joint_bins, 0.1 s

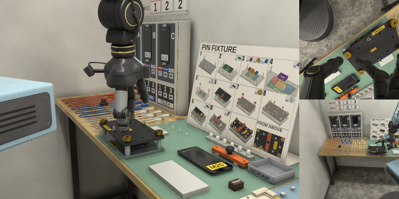R joints 16 22 9 143 3 8 -33, 479 -36 110, 12 5 -99, 91 39 13, 31, tips 0 -28 176, 30 124 158, 0 26 178, -30 125 157. Torso joints 515. Base. Camera -136 -481 350, 83 51 -23, 52 -85 0

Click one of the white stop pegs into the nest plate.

128 128 128 128 128 128 128 60 128 125 130 128 128 128 128 132 130 128 128 128 128 128 128 128
